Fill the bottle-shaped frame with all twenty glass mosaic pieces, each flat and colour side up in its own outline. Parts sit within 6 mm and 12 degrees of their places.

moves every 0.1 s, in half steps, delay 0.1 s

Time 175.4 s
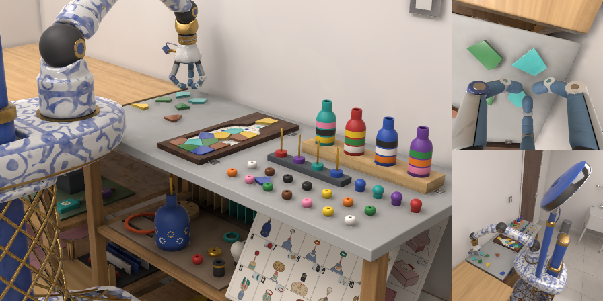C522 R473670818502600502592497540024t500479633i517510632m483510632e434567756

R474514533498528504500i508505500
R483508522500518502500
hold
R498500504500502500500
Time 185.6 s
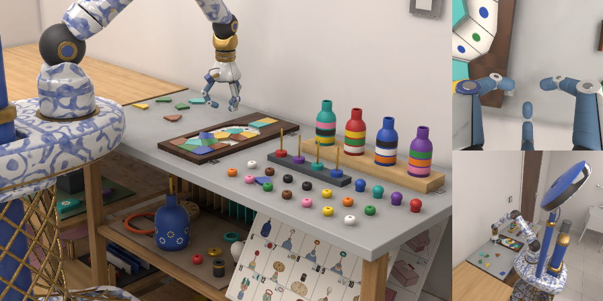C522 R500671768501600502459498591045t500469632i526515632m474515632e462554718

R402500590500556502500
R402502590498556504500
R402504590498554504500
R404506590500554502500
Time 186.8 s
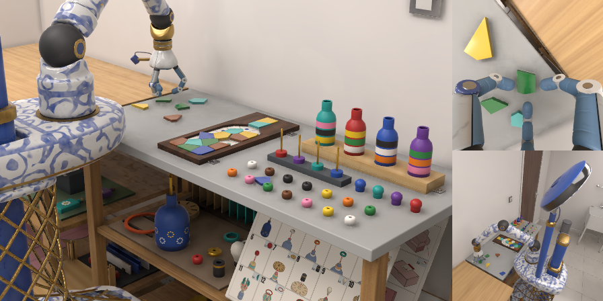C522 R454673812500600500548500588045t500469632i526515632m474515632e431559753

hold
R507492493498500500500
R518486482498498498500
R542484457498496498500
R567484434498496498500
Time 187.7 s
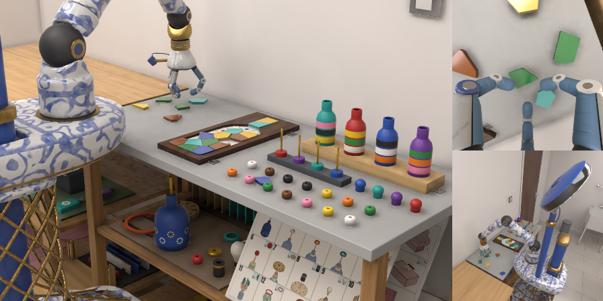C522 R472670794503600498544501590045t500469632i526515632m474515632e439553743

R591500407496494498500
R592500409496494498500
R593502407496494498500
R593504407496494498500
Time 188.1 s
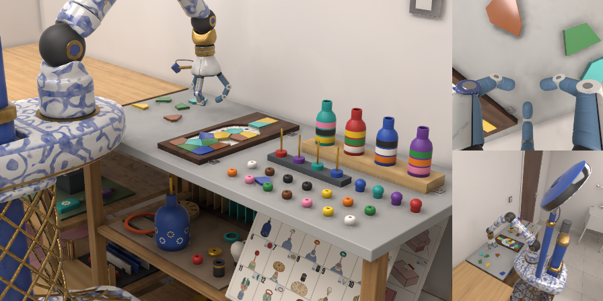C522 R492670773504600496539502592045t500469632i526515632m474515632e448551733

R593508407496492498500
R590508409496492498500
R586508414496494498500
R574508425498496498500
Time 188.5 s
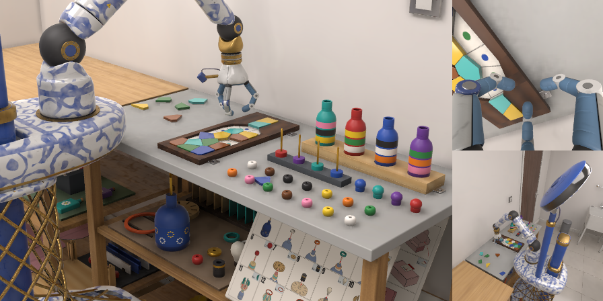C522 R511671753506600494534504594045t500469632i526515632m474515632e458553723

R551506448498496498500
R528502471
R511500489
hold
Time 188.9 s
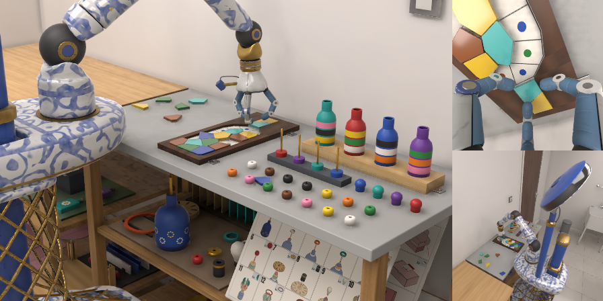C522 R523673741507600493531505595045t500469632i526515632m474515632e464556717

hold
hold
hold
R493494507502506500500t500498501i502501501m498501501
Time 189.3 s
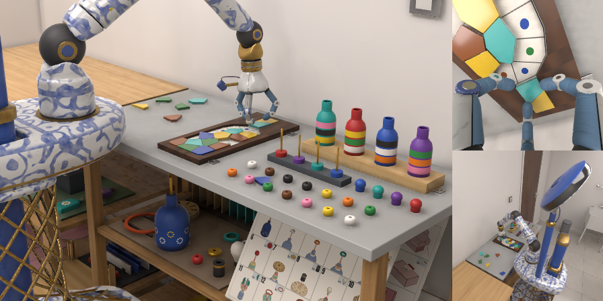C522 R523673741507599492531505595045t500469632i526515632m474515632e464556717

R482488518504518502500
R458486543504540501500
R435488566506560499500
R417492582506576499500
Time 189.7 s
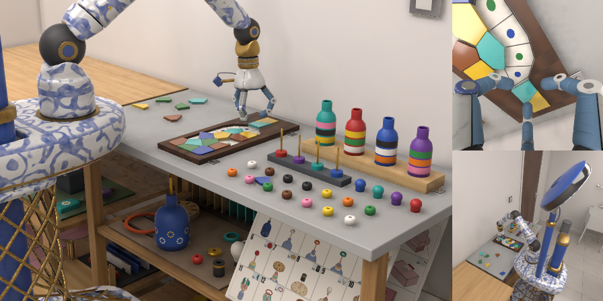C522 R519671745506600494545503589048t500468633i528516633m472516633e461554720

R410496587506584499500
R407498593506586499500
R407498593506586499500
R408500591506586501500
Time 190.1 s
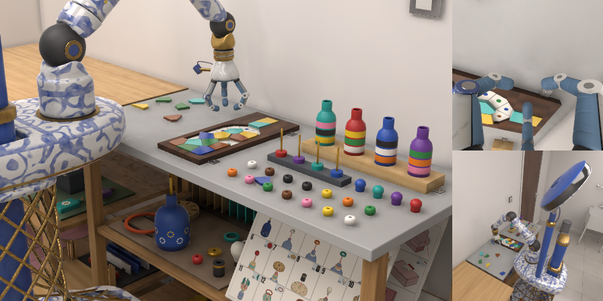C522 R500670764504600496588498548049t500468633i528516633m472516633e449551733

R408500591506588501500
R409502593504588501500
R409504593504588501500
R407508593504588502500
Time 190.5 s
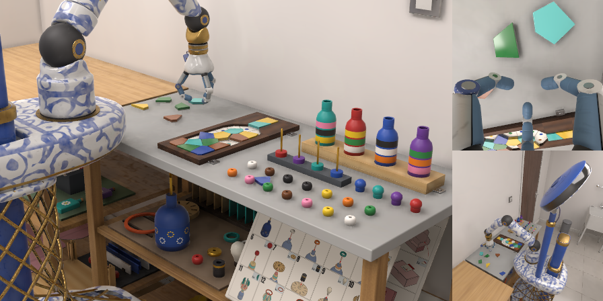C522 R481670784502600497599497486049t500468633i528516633m472516633e434552745

R408510589504586502500
R415510584504580502500
R426508575504570502500
R449506552502550500500
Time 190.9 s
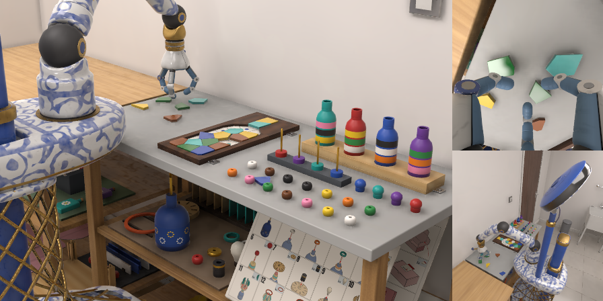C522 R462672804500600499571499430049t500468633i528516633m472516633e420558756

R472504527500528500500
R491500511
hold
hold
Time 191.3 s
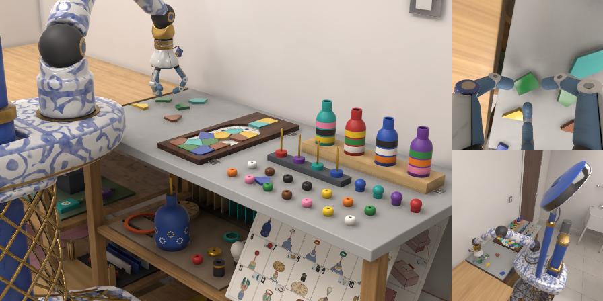C522 R454673812500600500552500414049t500468633i528516633m472516633e414562760

R500500498
hold
R500506498
R501516496
R501524496
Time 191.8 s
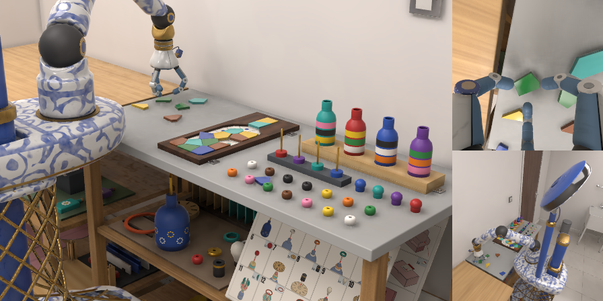C522 R454674811500600500552500415049t500468633i528516633m472516633e414562760

R500526498
R500522498
R500516498
hold
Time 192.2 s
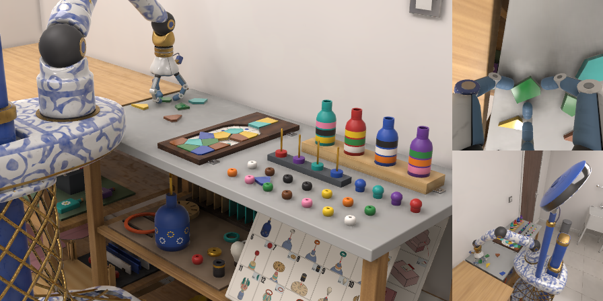C522 R454679811500600500552500415049t500468633i528516633m472516633e415564761

hold
hold
R500500500t500505500i496498500m504498500
hold
R500502500
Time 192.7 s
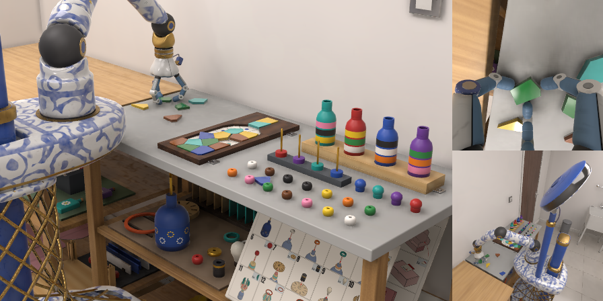C522 R454679811500600500552500415045t500470633i526515633m473515633e415565761

Rt500504500i495497500m505497500
Rt500507500i495497500m505497500
Rt500502499i499500499m501499499
Rt500503498i497498498m503498498
R500500500502500500500m504498497
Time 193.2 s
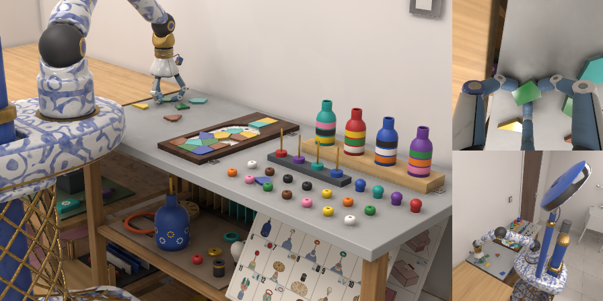C522 R454679811500600500552500415037t500474634i523513633m477514634e415565761

R500494500
R500486500
R500482500
R500478498
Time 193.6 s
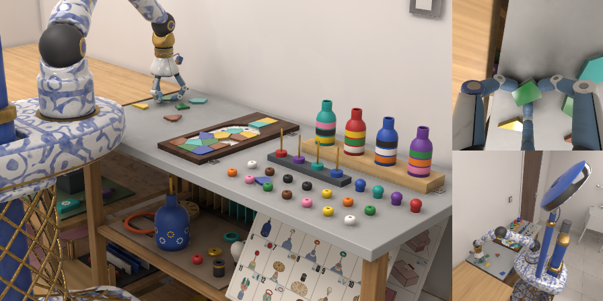C522 R454678811500600501552501415037t500474633i523513633m477514632e415564761

R503468494502496500500
R510458485506488501500
R529468461506472499500
R548482438506456499500
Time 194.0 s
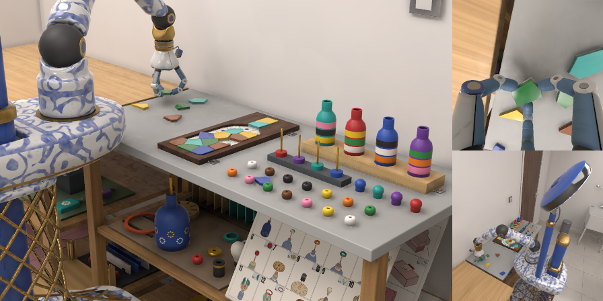C522 R455672809499600503556503417037t500474633i523513633m477514632e415559757

R563494419506442499500
R570498408506434497500
R575500403505430495500i496499498m502497499
R575500403505430495500
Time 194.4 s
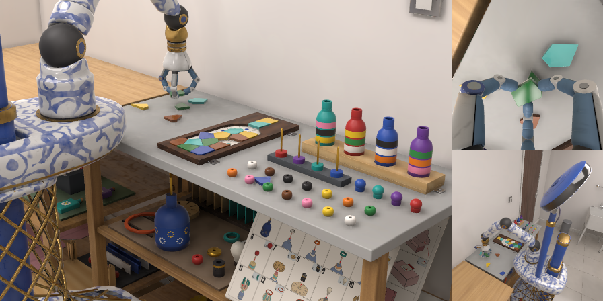C522 R467670793499600508584505445037t500474633i523513633m477514632e427550747

R575500403505430495500
R575500403505430495500
R575502403505428493500
R575504403505430493500
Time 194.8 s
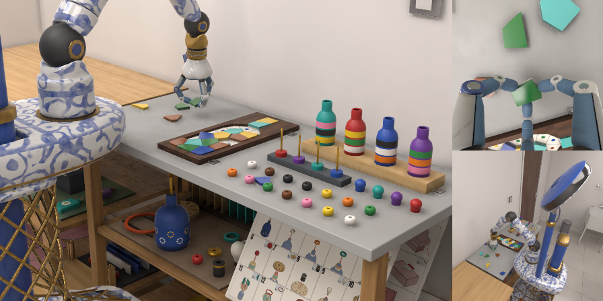C522 R483670772499599511600502494037t500474633i522514632m476513633e442546732

R575508403505430493500
R573510403505432491500i498498499m504498498
R568508412505438491500
R558506425505446493500
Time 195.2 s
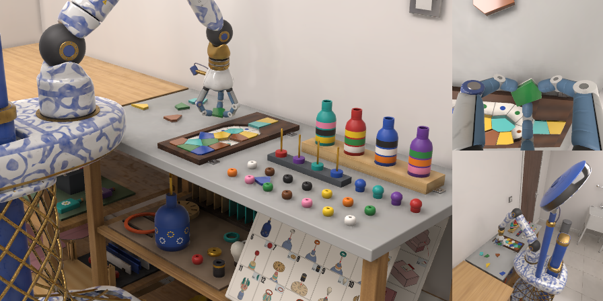C522 R499672751498599514589495545037t500474633i522514632m476513633e456546715

R539504449503462494500
R522502473501480496500
R507500491500492498500
hold
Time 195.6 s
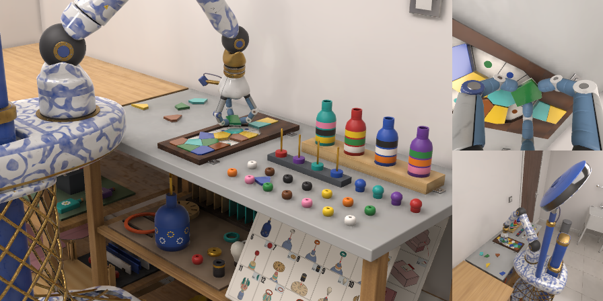C522 R508673740498599516572490568037t500474633i523513632m477514632e462549705

hold
R500500500
hold
R500504498502502498500
R500506498502502496500
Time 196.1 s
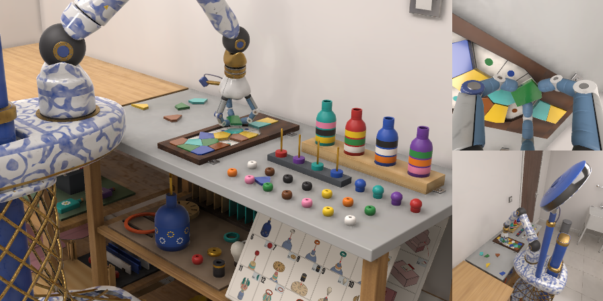C522 R508673739498599516572490569037t500474633i523513632m477514632e463549704

R500508500
R500508502
R500510500
R500512498
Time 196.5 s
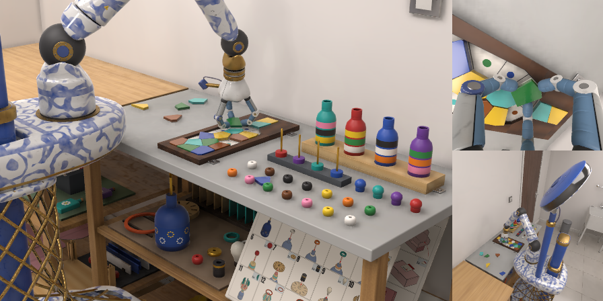C522 R508675739500599517572488568037t500474633i523513632m477514632e463549704

R500510500
R500506500
hold
hold
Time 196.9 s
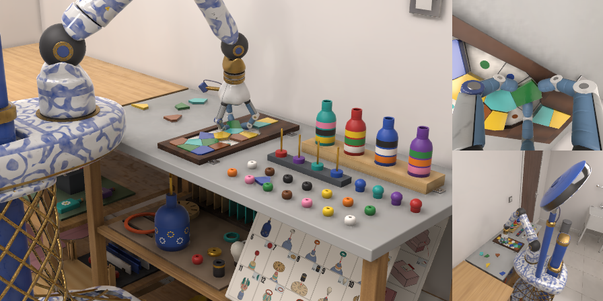C522 R508677739500599517572488568037t500474633i523513632m477514632e464550704

hold
Rt500502499i499499500m502499500
Rt500500501i499500500m501500500
Rt500499500i501500500m499500500
Rt500498500i501501500m498501500
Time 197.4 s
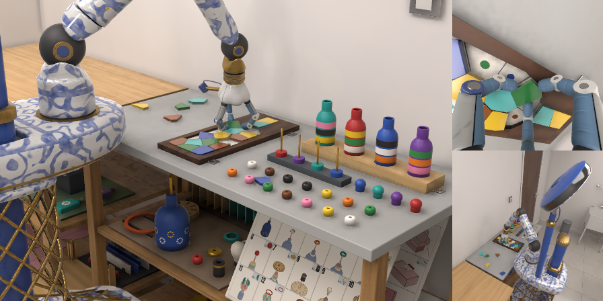C522 R508677739500599517572488568038t500474633i523514633m477514633e464551704

Rt500497499i502501499m498501499
Rt500497500i502501500m498501500
R500494500i502501500
R500490500
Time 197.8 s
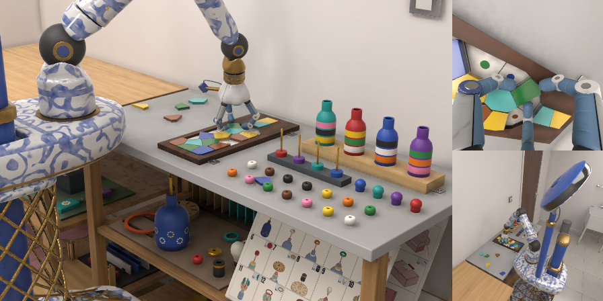C522 R508677739500599517572488568043t500471633i525515632m475515633e464550704

R498484502t500499500
R493480505498500500500
R472476517492500499500
R446476531486500500500
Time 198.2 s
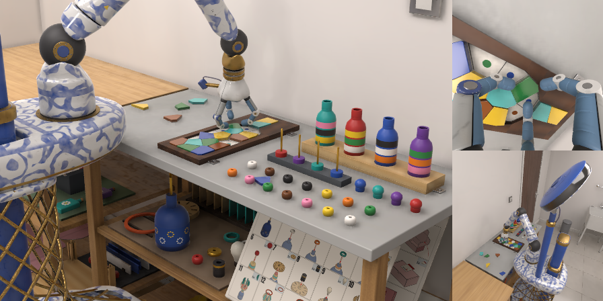C522 R508674740500599517572488568045t500469633i526515633m474515633e462548704

R415484550486500500500
R395498561490500501500
R385506566490500501500
R385510566490500501500
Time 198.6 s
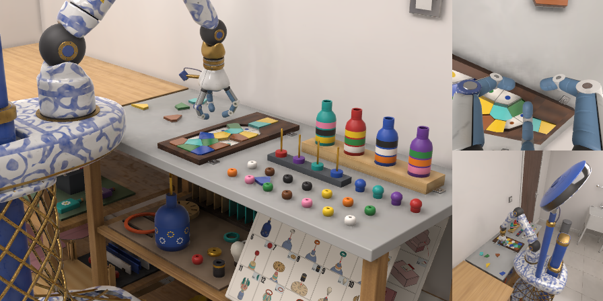C522 R491671749500600508572494569045t500469633i526515633m474515633e451543716

R391510563490500501500
R402510556492500501500
R432508540
R463504519
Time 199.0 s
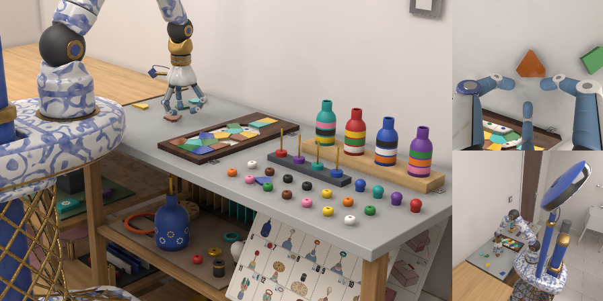C522 R468673763501600501572499569045t500469633i526515633m474515633e438541730

R487502506
R496500501500500500500
hold
hold
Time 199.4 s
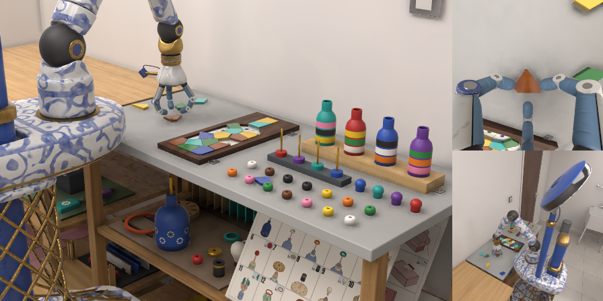C522 R463673765501600501572499569045t500469633i526515633m474515633e435541732

R502506500500500502500
R502514500
R500522500
R500524500
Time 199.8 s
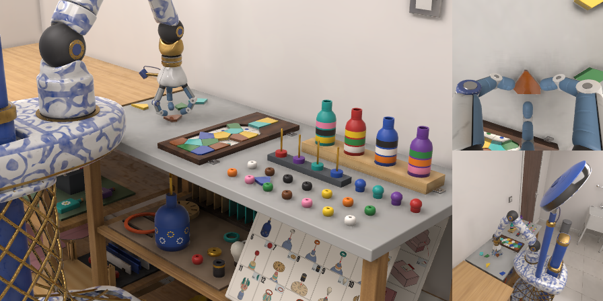C522 R463675765500600500572500569045t500469633i526515633m474515633e437542733

R500520500
R500512498
R500506498
R500502500
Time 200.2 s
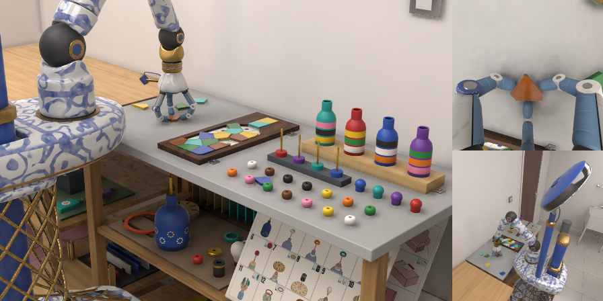C522 R463679765500600500572500569045t500469633i526515633m474515633e438545735

hold
hold
Rt500501500i498498500m503498500
Rt500503500i496497500m504497500
Rm505497500
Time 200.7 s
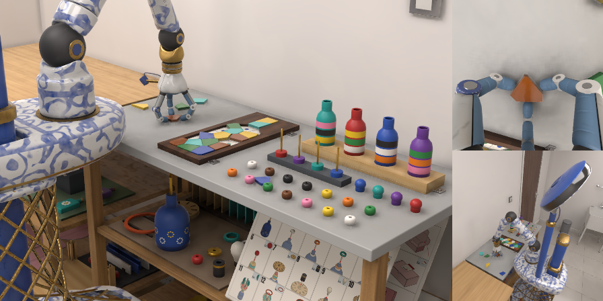C522 R463679765500600500572500569043t500470633i525514633m475515633e438545735

Rt500506500i496498500m505497500
Rt500505500i496498500m505497500
Rt500500499i499500500m501499499
Rt500501498i497498498m504498497
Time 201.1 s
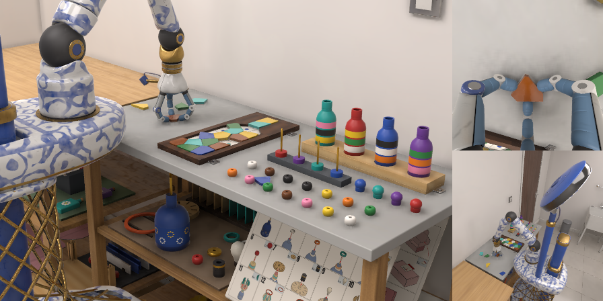C522 R463679765500600500572500569035t500474634i522513633m479513634e438545735

Rt500502498
R500494500
R500486500
R500482500m503498499
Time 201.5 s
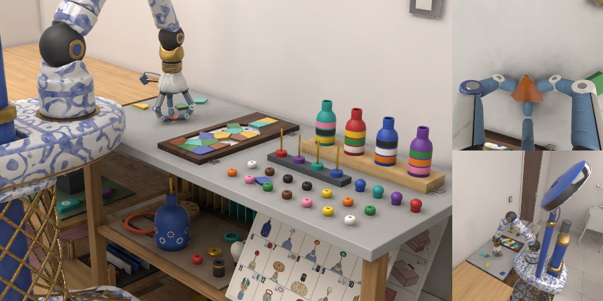C522 R463679765500600500572500569035t500473633i522512632m479513632e438545735

R500478498498502500500
R507466495494506499500
R520458488490516499500
R548468474490542499500
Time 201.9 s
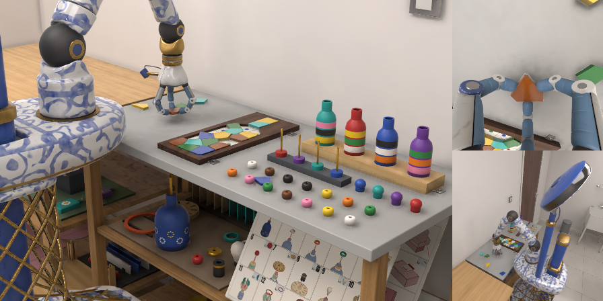C522 R464673765500600498575501567035t500473633i522512632m479513633e436542733

R576484457490568497500
R596496444491586493500
R605500437491594491500
R609504435493596489500
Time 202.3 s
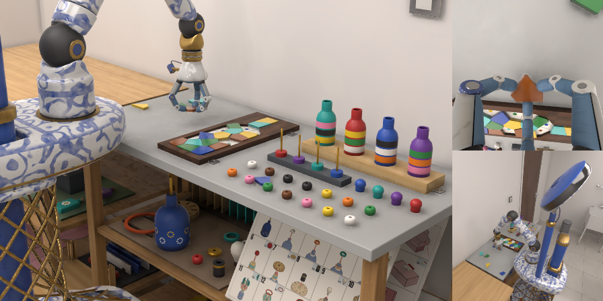C522 R481669754500600491598502520035t500473633i522512632m479512633e437542732

R609506435494598487500
R609508435494598485500
R607508435492596485500
R601510438492588485500
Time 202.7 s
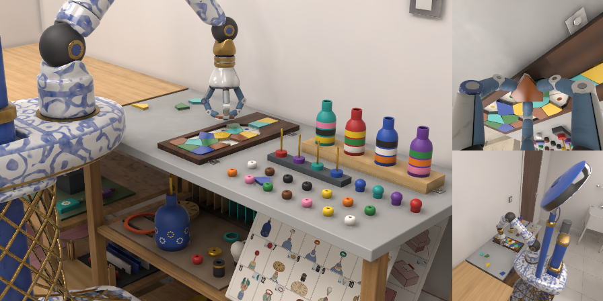C522 R505671740500599486586493450035t500473633i522512632m479512633e446550735

R588510447494578485500
R559506465498552488500
R533504482499528492500
R511500491499512496500
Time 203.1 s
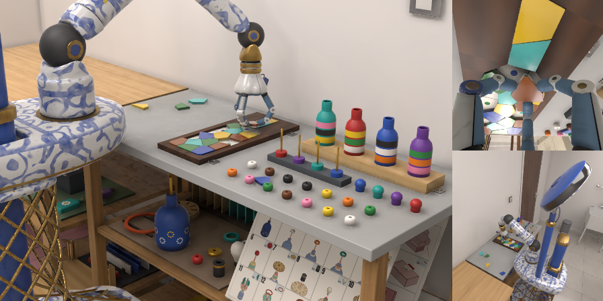C522 R520672730500598482551484416035t500473633i522512632m479512633e455561737

R502500498t500502499i497499498m502497498
hold
hold
Ri498499499m503498499
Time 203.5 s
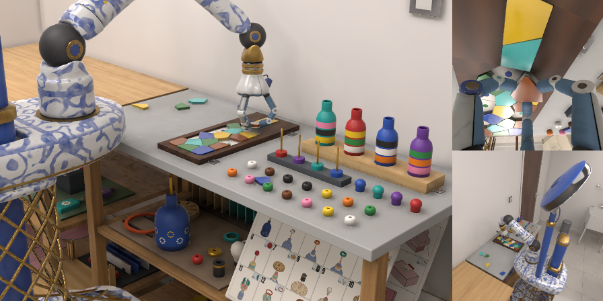C522 R521673729501598481548483414035t500473633i521512632m478512632e455562737

hold
R502500500502498498500
R504502501502496498500
R502506500
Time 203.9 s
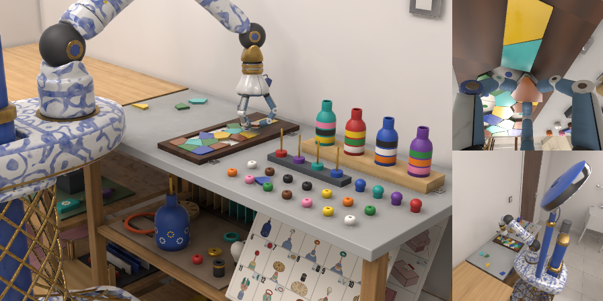C522 R521673730502598482549484414035t500473633i521512632m478512633e455561737

R500510500
R500510500
R500508500
R500506500
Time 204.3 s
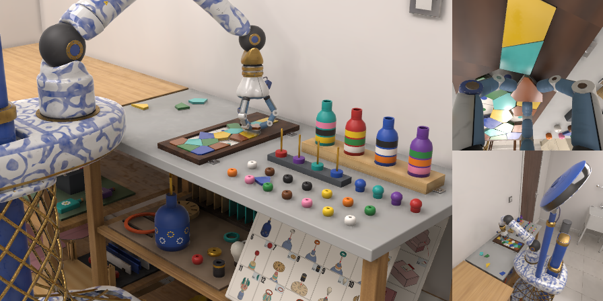C522 R522675730502598482550484415035t500473632i521512632m478512633e456562737

hold
hold
hold
Rt500501500i499499500m502499499
Rt500500499i499500500m501500500
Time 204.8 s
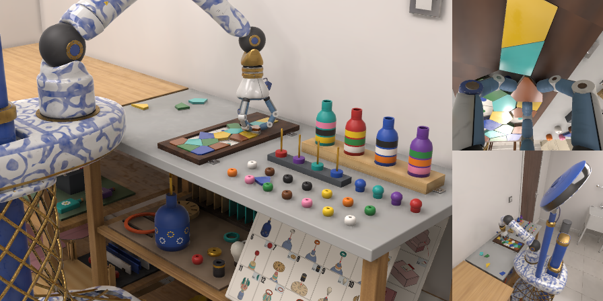C522 R522675730502598482550484415035t500473632i521512632m478512633e456563737

Rt500499500i501500500m499500500
Rt500498500i502501500m498501500
Rt500498500m498501500
Rt500498500i502501500m497502500
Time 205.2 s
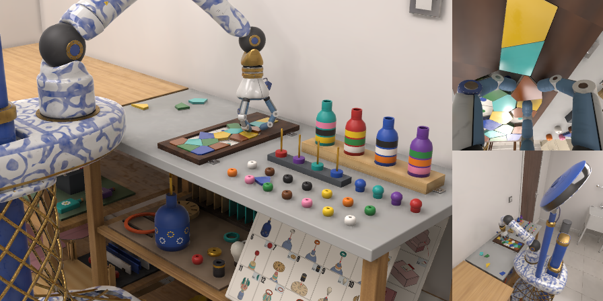C522 R522675730502598482550484415038t500471633i523513632m477513633e456563737

R502498496t500499500i502501500
R505498495m499501499
R505500495t500501500i501501500
R503500494
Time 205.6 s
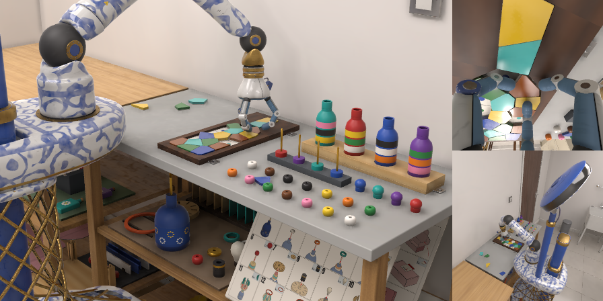C522 R522675729502598482550484415042t500470633i525514632m475514633e457563736

R500492498
R498484500
R498480500
R500474498502500500500
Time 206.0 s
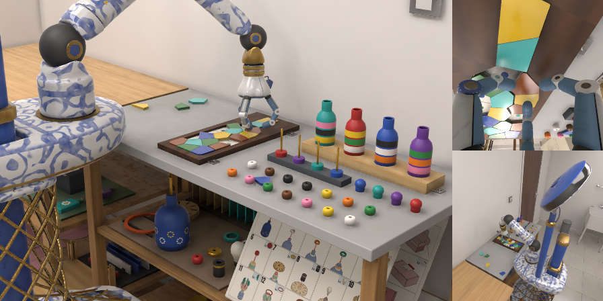C522 R522673728502598482550484415042t500471632i525514632m475514632e456562736

R499454490506500501500
R495438475510502501500
R487440442510508501500
R483456409506512501500
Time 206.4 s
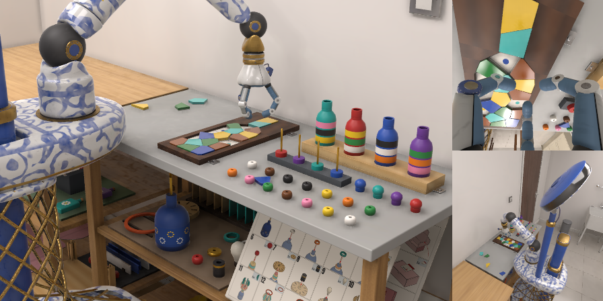C522 R522663725502599487549488414042t500471632i525514632m475514632e454555732

R482478387506514501500
R486494375506516499500
R491500370506516499500
R497502370506516501500
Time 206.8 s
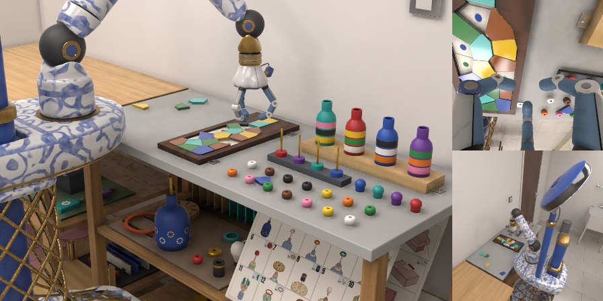C522 R518659700501600492539492408042t500471632i525514632m475514632e454546719

R504514372504516501500
R510526372504516501500
R518538373506516501500
R524546374506516501500
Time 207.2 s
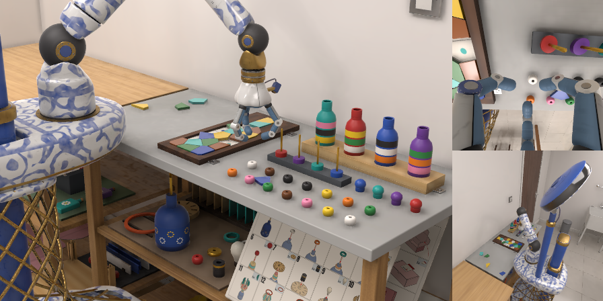C522 R519663673500600497528497404042t500471632i525514632m475514632e461547704

R527546383504516499500
R525542398504514499500
R519530430502508498500
R511518463500504498500
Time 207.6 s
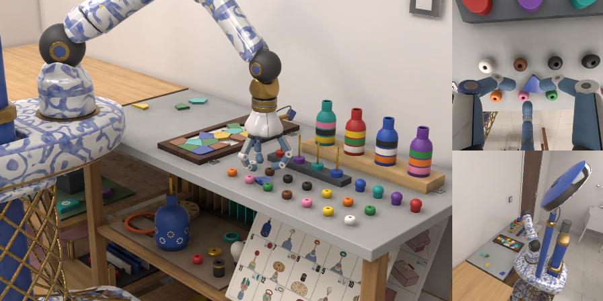C522 R524672649499600501517501402042t500471632i525514632m475514632e472558688

R504506488
hold
hold
R500500500
hold
